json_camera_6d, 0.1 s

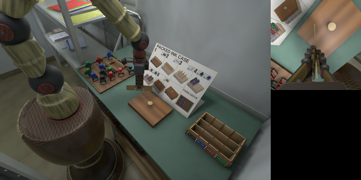R 23 -27 828, 1 69 73, -7 73 -68, 2. Base. Camera 715, -2 -70 -72
{"arm": {"position": [0.023, -0.027, 0.828], "rotation": [0.998, 0.044, -0.055, -0.070, 0.727, -0.683], "gripper": 0.002}, "base": [0.000, 0.000, 0.000]}

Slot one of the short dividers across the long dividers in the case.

{"arm": {"position": [0.060, 0.008, 0.798], "rotation": [0.999, -0.045, 0.016, 0.044, 0.717, -0.696], "gripper": 0.000}, "base": [0.000, 0.000, 0.000]}
